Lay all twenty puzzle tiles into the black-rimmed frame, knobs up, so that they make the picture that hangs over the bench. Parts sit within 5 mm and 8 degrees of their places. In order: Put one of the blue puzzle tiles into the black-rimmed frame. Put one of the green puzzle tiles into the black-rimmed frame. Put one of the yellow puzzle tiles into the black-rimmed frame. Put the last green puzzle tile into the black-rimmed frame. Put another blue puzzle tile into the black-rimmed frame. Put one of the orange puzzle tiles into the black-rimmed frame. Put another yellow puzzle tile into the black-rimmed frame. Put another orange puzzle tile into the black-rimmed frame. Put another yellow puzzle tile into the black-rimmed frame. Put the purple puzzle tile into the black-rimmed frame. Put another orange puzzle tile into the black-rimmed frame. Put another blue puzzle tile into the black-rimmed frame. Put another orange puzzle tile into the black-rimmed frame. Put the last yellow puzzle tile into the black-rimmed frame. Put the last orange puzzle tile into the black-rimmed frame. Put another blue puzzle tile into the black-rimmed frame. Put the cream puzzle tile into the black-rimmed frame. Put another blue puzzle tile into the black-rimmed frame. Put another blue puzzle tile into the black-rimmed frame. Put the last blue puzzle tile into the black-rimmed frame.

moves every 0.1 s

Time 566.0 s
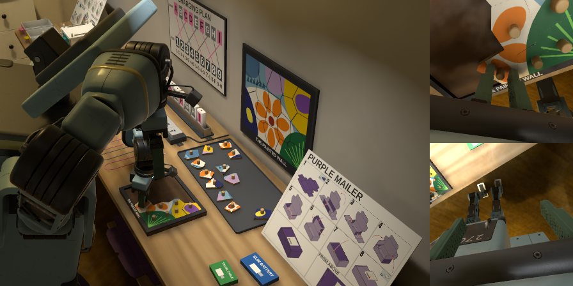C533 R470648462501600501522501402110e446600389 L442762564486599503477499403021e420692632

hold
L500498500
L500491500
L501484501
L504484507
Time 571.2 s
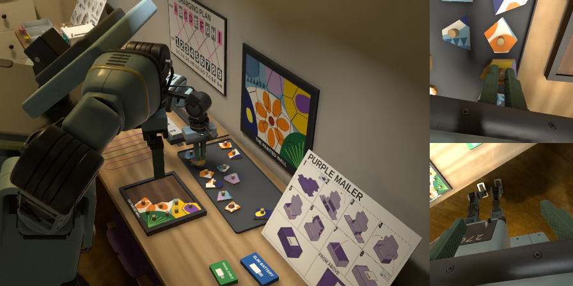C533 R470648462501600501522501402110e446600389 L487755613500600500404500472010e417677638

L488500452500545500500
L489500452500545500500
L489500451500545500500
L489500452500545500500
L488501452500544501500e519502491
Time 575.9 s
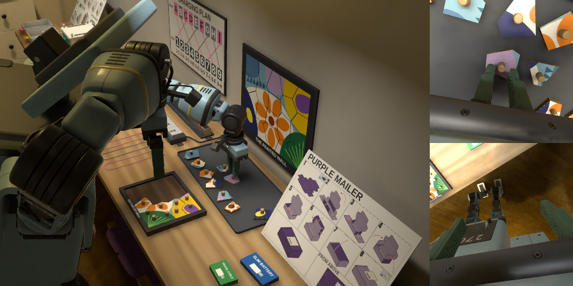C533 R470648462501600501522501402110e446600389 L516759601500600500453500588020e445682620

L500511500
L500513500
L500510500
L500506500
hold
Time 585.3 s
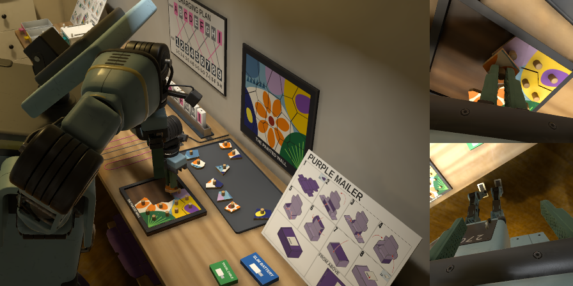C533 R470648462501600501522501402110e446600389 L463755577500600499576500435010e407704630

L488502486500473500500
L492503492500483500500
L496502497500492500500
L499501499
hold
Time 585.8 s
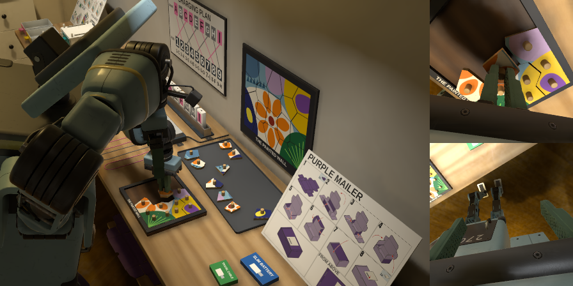C533 R470648462501600501522501402110e446600389 L459756573500600499591500459010e406708628

hold
L500507500
L500513500
L500514500
L501510500
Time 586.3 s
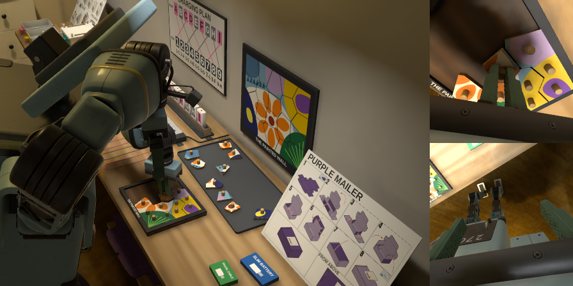C533 R470648462501600501522501402110e446600389 L459760573500600499591500459010e405709627

L502507499
L503504498500499500500
L502503498
L501503499
hold
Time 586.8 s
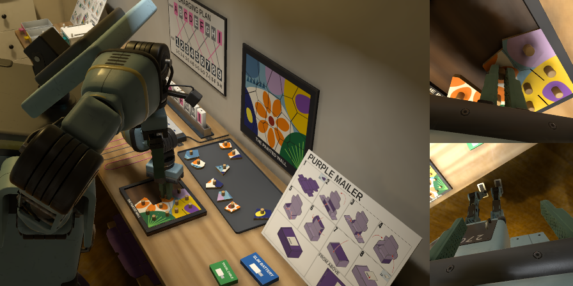C533 R470648462501600501522501402110e446600389 L460762572500600499592500460010e405711626

hold
L500501500500500500510
hold
hold
hold
L500498500
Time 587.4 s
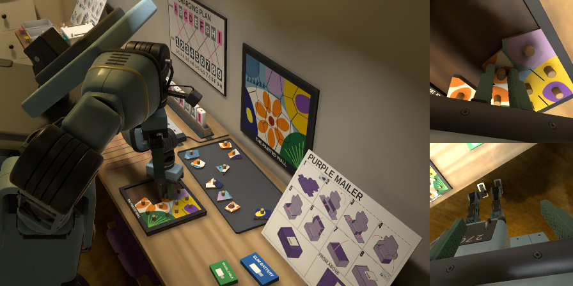C533 R470648462501600501522501402110e446600389 L460763572500600499592500460020e405711626

L500491500
L502484500500501500500
L507483499500505500500
L515487497500510500500
L530493495500519500500
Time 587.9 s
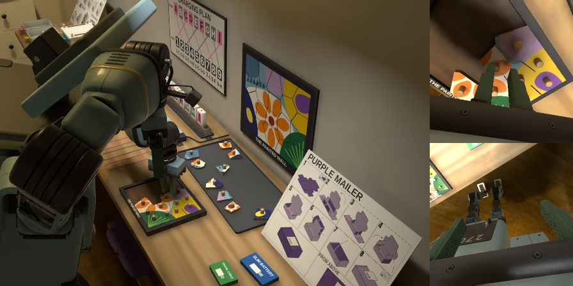C533 R470648462501600501522501402110e446600389 L464756571500600499588500453020e409710626

L543498492500527500500e538499487
L553499490500533500500e545496483
L557499490500536500500
L558499490500537500500
L557500490500536500500
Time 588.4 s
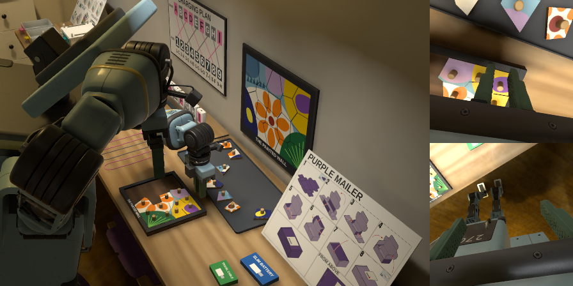C533 R470648462501600501522501402110e446600389 L491755566499600499546500411020e433707616

L554499490500534499500
L548501491500531499500
L536508494500523499500
L522514497500514499500
L510511499500507499500
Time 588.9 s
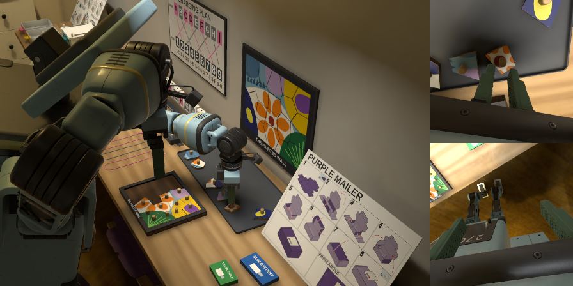C533 R471648462501600501522501402110e446600389 L513758562500600499499499400020e448703604

hold
hold
hold
L500506500
L500511499
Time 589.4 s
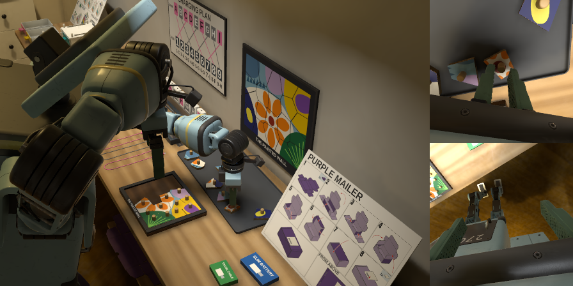C533 R470648462501600501522501402110e446600389 L514760562500600499497499400020e448704603

L499512499
L500510500
L500506501
L500502500
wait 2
L500500500500500500493
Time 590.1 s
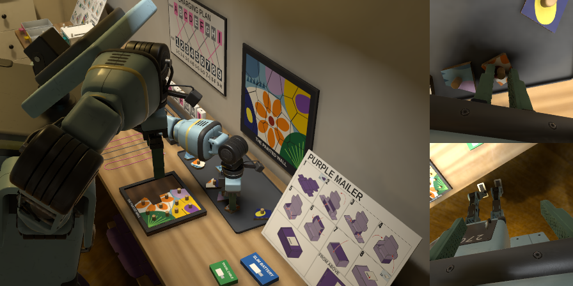C533 R470648462501600501522501402110e446600389 L514764562500600499497499400020e448705602

hold
L500500500500500500493
L500500500500500500495
hold
L500500500500500500496
hold
L500500500500500500496
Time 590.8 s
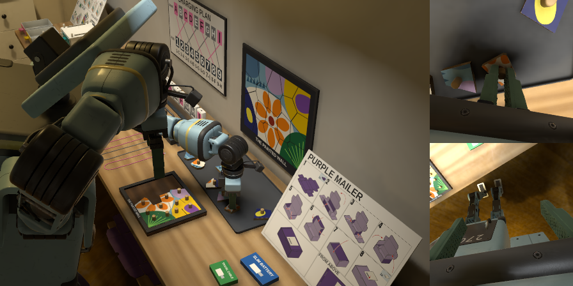C533 R470648462501600501522501402110e446600389 L514764562500600499497499400011e448705602

L500495500
L500487500
L497480501500498500500
L490476502500494500500e497492512
L478481503500488501500
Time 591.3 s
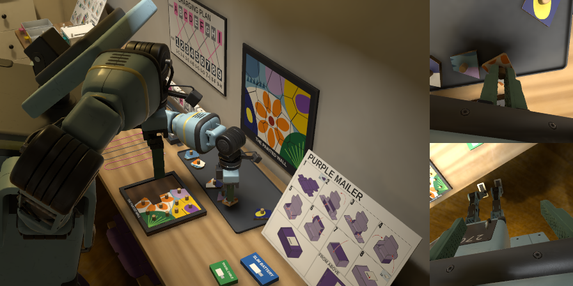C533 R470648462501600501522501402110e446600389 L511755563501600500503500400011e447703605

L464491505500480501500
L453499506500474500500
L448501507500471500500
L445501507500469501500
L444501507500468501500e460507522
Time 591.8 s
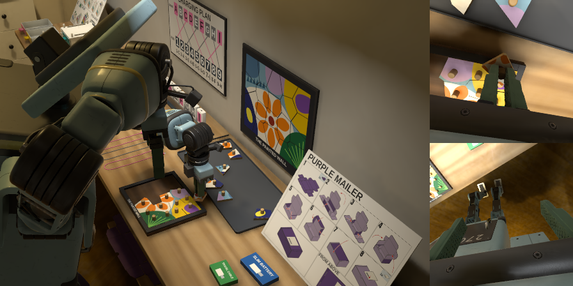C533 R470648462501600501522501402110e446600389 L485754566500600500552500415011e430708617

L444501507500468500500e459504521
L445501507500469500500e457502519
L446501507499470501500e458500517
L450500506499471501500e460496516
L459502505500477501500
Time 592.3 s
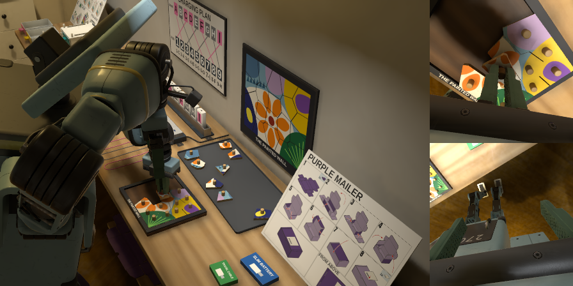C533 R470648462501600501522501402110e446600389 L456754570500600499589500455011e408708628

L474503504500485500500
L485504502500491500500
hold
L499501500
hold
hold
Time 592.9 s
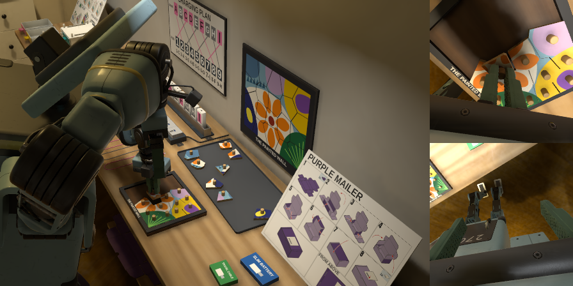C533 R470648462501600501522501402110e446600389 L451755571500600499594500465011e401707630

L500506500
L500513499500500501500
L500514499
L500511500
L501507498
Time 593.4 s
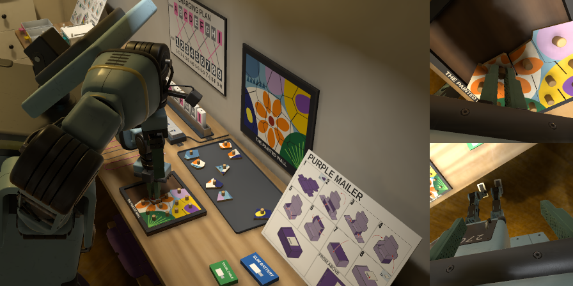C533 R470648462501600501522501402110e446600389 L451761570499600499594501465011e400709629

L502504496
L500503496
L498503498
hold
hold
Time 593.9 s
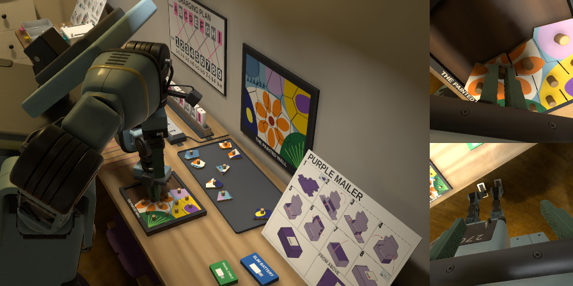C533 R470648462501600501522501402110e446600389 L451762569500600500594500465011e400710628

L499501499500500500510
hold
hold
hold
L500495500
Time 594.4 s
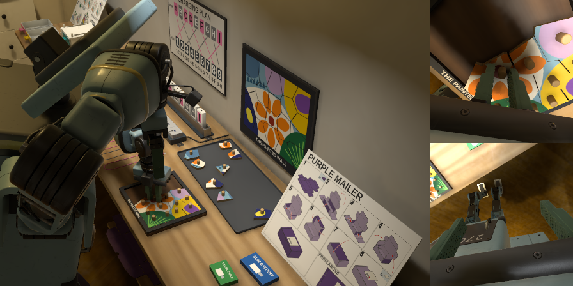C533 R470648462501600501522501402110e446600389 L450762569500600500594500465021e400710628

L500487501
L503482504
L509482509501500500500
L519487519503501499500
L531495532505501498500
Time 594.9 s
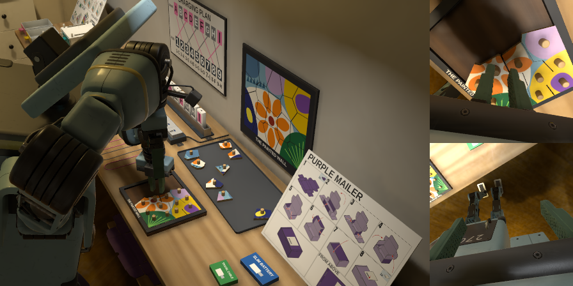C533 R470648462501600501522501402110e446600389 L455755573501600502594500465021e403707629

L542499543507500498500
L547500549507500497500
L549499551507501497500e516489503
L549499552508501497500e518490501
L550499551508500497500e520494498
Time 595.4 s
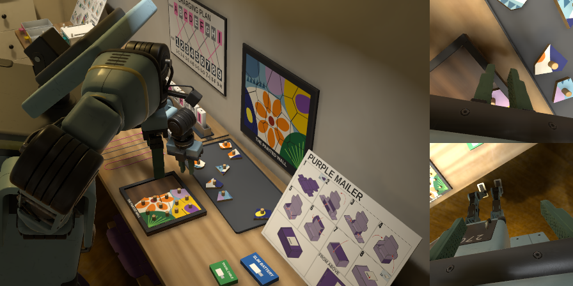C533 R470648462501600501522501402110e446600389 L479755599505599515593501464021e411702631

L550499551508500496500e522495495
L549500551508501496500e524496493
L551499552508501496500e527496491
L549500550508501496500e530496489
L545500546508501497500e530494487
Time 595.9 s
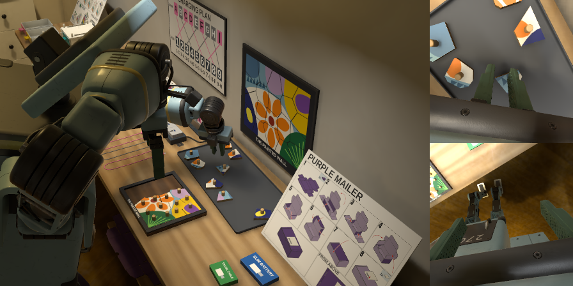C533 R470648462501600501522501402110e446600389 L506754627511595528593500463021e425700626

L536504536506501497500
L525511524504500497500
L513513513503500498500
L506507505
L502502501
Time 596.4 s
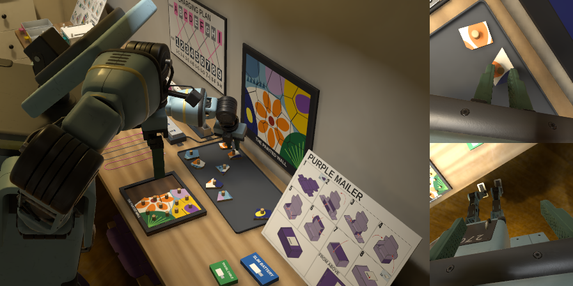C533 R470648462501600501522501402110e446600389 L518758639514593534593500463021e434699621

hold
hold
hold
L500506500
L500511500
L500513500
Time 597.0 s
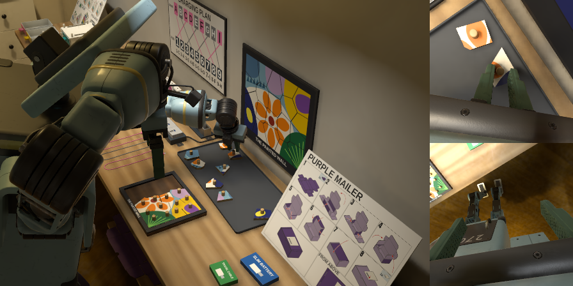C533 R470648462501600501522501402110e446600389 L518760639514593535593499463021e434700620

L500511500
hold
L499502500
hold
hold
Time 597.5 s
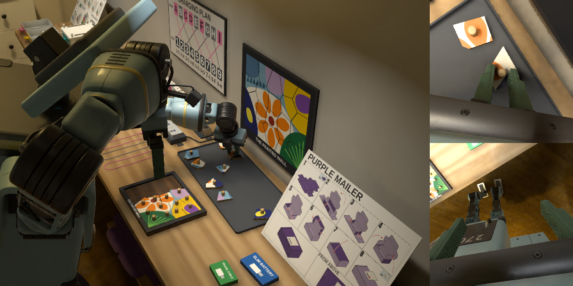C533 R470648462501600501522501402110e446600389 L518764639514593535593500463021e434701620

L501500500500500500493
hold
L500500500500500500495
hold
L500500500500500500496
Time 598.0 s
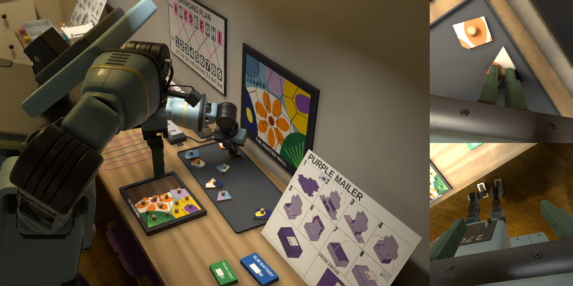C533 R470648462501600501522501402110e446600389 L518764639514593535593499463011e434701619

hold
L500498500500500500496
L500491500
L499483499500501500500
L494477495500506500500
L487476491500513501500
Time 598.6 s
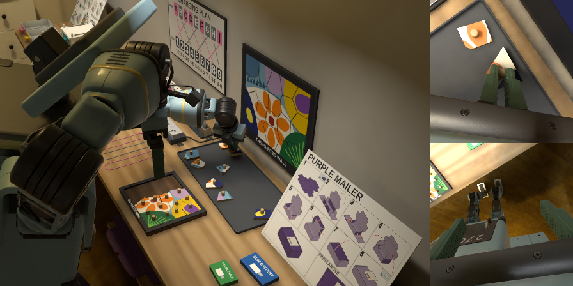C533 R470648462501600501522501402110e446600389 L517757638516593534591499459011e432699622

L476485482500525501500
L467495474500536500500e452490529
L459501468500543500500e446485529
L455501464499547501500e446479526
L454502463499549501500e451475521
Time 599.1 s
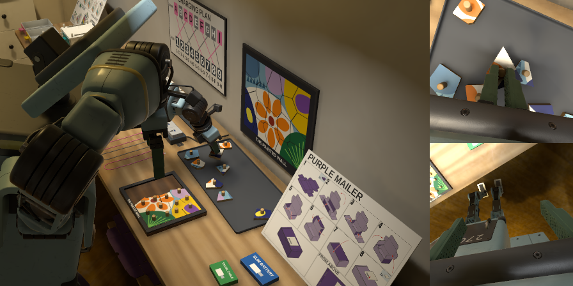C533 R470648462501600501522501402110e446600389 L499753624534592518547500411011e407692636

L454502463499549501500
L454501462499549501500
L454501462499549500500
L454501463499549500500
L454501463499549500500
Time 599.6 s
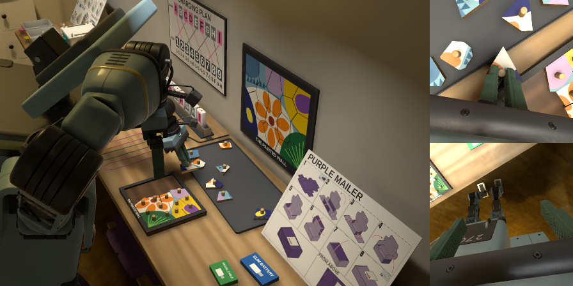C533 R470648462501600501522501402110e446600389 L474753604535593485459500409011e388678642

L455501463499549501500
L455501463500549501500
L454501463500550500500
L454501464499549501500
L457500466499545501500
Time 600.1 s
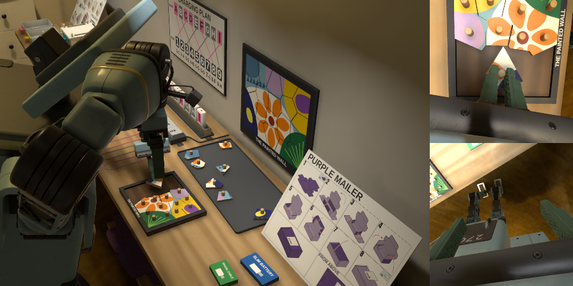C533 R470648462501600501522501402110e446600389 L449753584509593463403500477011e384674643

L462501469500540501500
L473503478500530501500
L483503487500519500500
L492502494499509500500
hold
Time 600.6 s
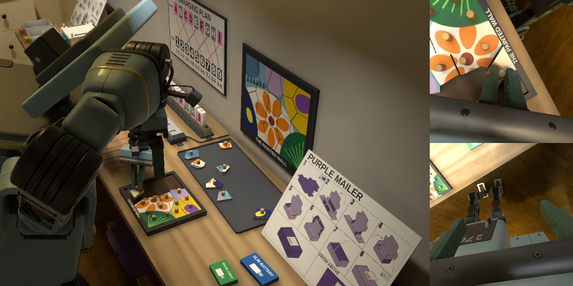C533 R470648462501600501522501402110e446600389 L436754574491593463403500524011e386679642

hold
hold
L501507500
L501513499
L500513499
